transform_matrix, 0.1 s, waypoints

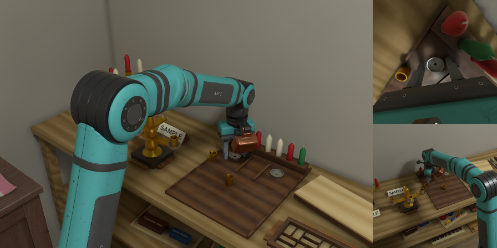R 788 135 21, 0 0 -100, 85 -52 0, 53. Camera -80 -537 782, 60 62 -51, 71 -70 -2
matrix: 0.521 0.854 -0.002 0.788 0.854 -0.521 0.004 0.135 0.002 -0.004 -1.000 0.021; gripper: 0.053

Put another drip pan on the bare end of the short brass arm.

matrix: 0.521 0.854 -0.002 0.789 0.854 -0.521 0.004 0.135 0.002 -0.004 -1.000 0.021; gripper: 0.005
